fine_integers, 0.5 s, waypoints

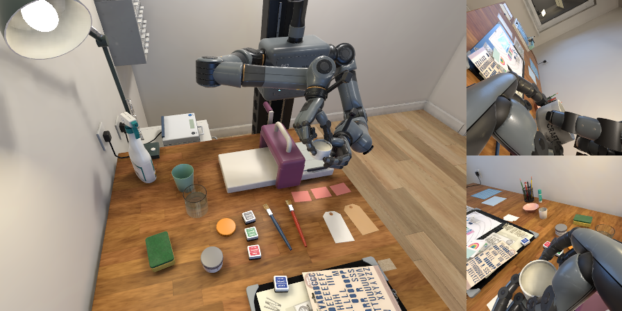R 621 -151 983, 57 25 -78, 31 -95 -8, 32, tips 17 13 124, 26 79 125, 6 44 69, -13 40 61. L 629 -145 958, 11 -97 20, -98 -8 15, 33, tips 17 -11 123, 26 -76 125, 6 -45 64, -14 -43 57. Camera 1111 -514 1446, -73 16 -67, 22 98 0
62058,-15134,98294,-27797,-4116,-9487,3188,1658,1291,12351,2643,7863,12495,560,4394,6914,-1323,4032,6115,62914,-14455,95763,11885,-9020,12661,3262,1734,-1117,12320,2615,-7576,12529,560,-4482,6366,-1357,-4301,5667

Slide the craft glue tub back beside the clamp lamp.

62020,-15144,98343,-27886,-4192,-9497,1688,1848,2733,12188,2547,6458,12282,560,4449,6372,-1325,4134,5722,62922,-14475,95732,11883,-9023,12647,3602,1769,-853,12325,2625,-7837,12538,560,-4490,6366,-1349,-4310,5669
